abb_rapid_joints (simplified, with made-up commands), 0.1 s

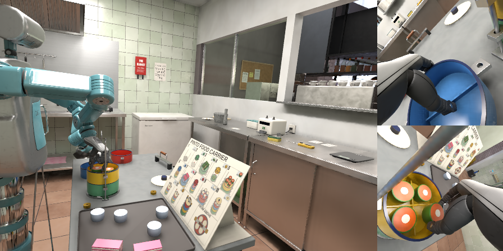R joints 95 3 -123 109 73 -97 153, 350 -92 911, -16 -14 -98, 70 -71 -1, 27, tips 14 17 124, 15 74 125, 7 45 63. L joints 68 36 -120 114 5 -73 114, 388 151 802, 5 1 -100, -100 -3 -5, 68, tips 15 -4 124, 21 -87 125, 4 -88 125. Torso joints 370. Base. Camera 273 -1104 1279, 45 88 -16, 89 -45 6
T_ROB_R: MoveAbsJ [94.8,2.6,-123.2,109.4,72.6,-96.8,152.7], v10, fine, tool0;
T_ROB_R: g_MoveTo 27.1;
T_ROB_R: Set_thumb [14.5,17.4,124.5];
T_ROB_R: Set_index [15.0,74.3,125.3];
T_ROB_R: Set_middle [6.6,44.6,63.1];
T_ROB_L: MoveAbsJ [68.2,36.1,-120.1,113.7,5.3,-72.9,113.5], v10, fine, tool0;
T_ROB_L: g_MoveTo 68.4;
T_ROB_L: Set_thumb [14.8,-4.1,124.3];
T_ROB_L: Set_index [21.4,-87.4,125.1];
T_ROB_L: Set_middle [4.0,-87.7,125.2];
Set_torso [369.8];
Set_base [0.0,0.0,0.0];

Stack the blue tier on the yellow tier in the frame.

T_ROB_R: MoveAbsJ [89.5,3.4,-122.9,107.0,67.6,-98.1,152.2], v300, fine, tool0;
T_ROB_R: g_MoveTo 11.6;
T_ROB_R: Set_thumb [15.3,26.9,123.3];
T_ROB_R: Set_index [16.0,64.2,123.5];
T_ROB_R: Set_middle [6.6,44.6,63.0];
T_ROB_L: MoveAbsJ [68.3,36.2,-120.1,114.0,5.2,-73.1,113.5], v20, fine, tool0;
T_ROB_L: g_MoveTo 53.4;
T_ROB_L: Set_thumb [15.4,-5.8,124.4];
T_ROB_L: Set_index [21.3,-86.3,125.1];
T_ROB_L: Set_middle [4.5,-85.3,125.2];
Set_torso [368.3];
Set_base [-0.2,-0.1,0.0];
